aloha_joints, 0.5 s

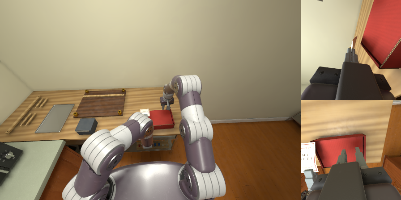R joints -2 57 -8 92 -1 31 -2, 564 -178 152, 13 -1 -99, 7 -100 2, 30. L joints -43 42 59 77 43 -79 -91, 501 -16 141, 98 -1 -18, -18 0 -98, 0. Torso joints 877. Base. Camera 23 -8 852, 67 -6 -74, -9 -100 0
[-0.747, 0.740, 1.036, 1.337, 0.742, -1.375, -1.588, 0.00, -0.027, 0.998, -0.139, 1.605, -0.021, 0.547, -0.031, 0.31, 0.877, 0.000, 0.000, 0.000]

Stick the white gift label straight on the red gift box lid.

[-0.970, 0.905, 0.854, 1.149, 1.005, -1.263, -1.767, 0.00, -0.068, 1.033, -0.145, 1.548, -0.014, 0.573, 0.096, 0.32, 0.877, 0.000, 0.000, 0.000]
